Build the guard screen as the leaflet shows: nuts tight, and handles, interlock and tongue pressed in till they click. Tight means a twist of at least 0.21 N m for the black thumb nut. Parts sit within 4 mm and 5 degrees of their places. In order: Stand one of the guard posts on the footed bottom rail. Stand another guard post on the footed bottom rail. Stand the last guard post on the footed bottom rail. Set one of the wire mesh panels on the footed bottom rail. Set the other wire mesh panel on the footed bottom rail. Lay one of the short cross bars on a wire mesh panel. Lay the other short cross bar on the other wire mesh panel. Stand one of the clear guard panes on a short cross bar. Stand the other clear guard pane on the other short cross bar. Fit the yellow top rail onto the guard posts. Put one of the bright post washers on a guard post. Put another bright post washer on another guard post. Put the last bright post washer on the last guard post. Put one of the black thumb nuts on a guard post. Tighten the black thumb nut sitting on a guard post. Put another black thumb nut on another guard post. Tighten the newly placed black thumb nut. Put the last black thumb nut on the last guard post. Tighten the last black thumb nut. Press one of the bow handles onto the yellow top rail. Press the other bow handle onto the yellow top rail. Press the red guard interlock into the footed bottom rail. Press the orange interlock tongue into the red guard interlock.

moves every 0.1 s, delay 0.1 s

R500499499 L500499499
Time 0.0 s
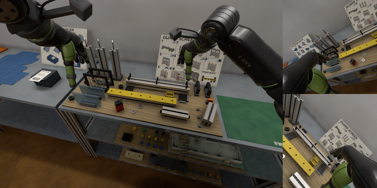C544 R544574364500600499497501600096t515488623i521606624m504606625r487607622l472604602e600561301 L455554330500600500503500400096t515512623i521394624m504394625r487393622l472396602e387531282 E498544

R500496499 L500496499
R500489499e499491501 L500489499e501491501
R500480499e500482500 L500481498e500482500
R500476499e500477500 L500476498e500477500
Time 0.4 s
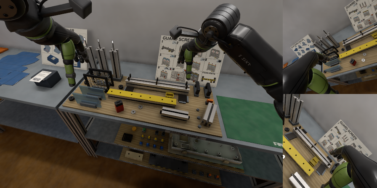C544 R544573364500600499498501600096t515488623i521606624m504606625r487607622l472604602e600562301 L454553330500600499503499400096t515512623i521394624m504394625r487393622l472396602e387531282 E498544

R500478498e500479500 L500477499e500479501
R500482498e500482500 L500481499e500481501
R500490499e500489500 L500490499e500488500
Le500497500
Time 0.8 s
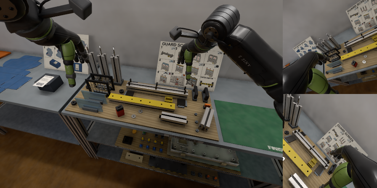C544 R543574364500600499497501600096t515488623i521606624m504606625r487607622l472604602e600561300 L454554330500600499503499400096t515512623i521394624m504394625r487393622l472396602e387531282 E498544

hold
hold
hold
hold
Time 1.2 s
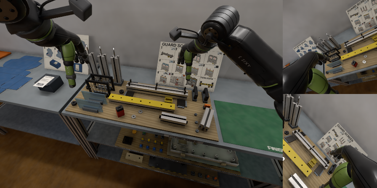C544 R544574364500600499497501600096t515488623i521606624m504606625r487607622l472604602e600561301 L454554330500600499503499400096t515512623i521394624m504394625r487393622l472396602e387530282 E498544

B504501497
B512503491
B522507483
B532509476
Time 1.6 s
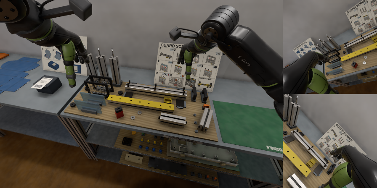C544 R543573365500600500497500600096t515488623i521606624m504606625r487607622l472604602e599561302 L454553331500600500503500400096t515512623i521394624m504394625r487393622l472396602e387531282 E498544

B541511470
L499501503 B547513465
B549514462
B550513462
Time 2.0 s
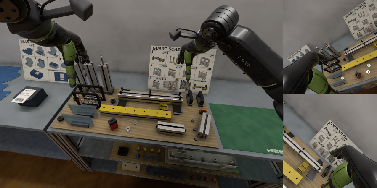C544 R544574365500600499497501600096t515488623i521606624m504606625r487607622l472604602e600561300 L455554330500600499503499400096t515512623i521394624m504394625r487393622l472396602e387531278 E498544

B549512464
B545512467
B538510471
B529508477
